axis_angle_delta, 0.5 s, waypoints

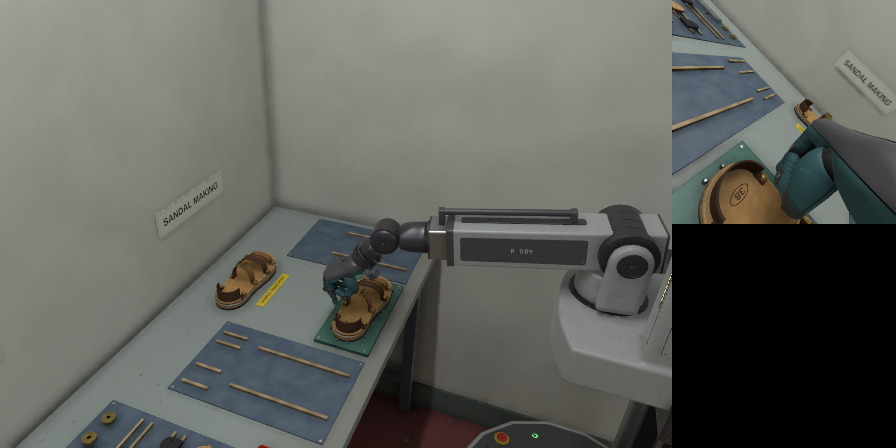R 650 115 886, 1 0 -100, 98 20 1, 0, tips 23 46 81, 17 53 120, 6 37 88, -9 33 82, -21 33 75. Base. Camera 218 1114 1758, 34 -79 -51, -92 -40 0

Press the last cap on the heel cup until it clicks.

position: -0.1 0.3 -2.4; rotation: 0.08 0.08 -0.99 1.8; thumb: -0.1 -0.1 -0.1; index: 0.1 -0.3 -0.1; middle: 0.0 -0.1 -0.2; ring: 0.0 -0.1 -0.5; little: 0.2 -0.1 -0.4
base: 0.0 0.0 0.0
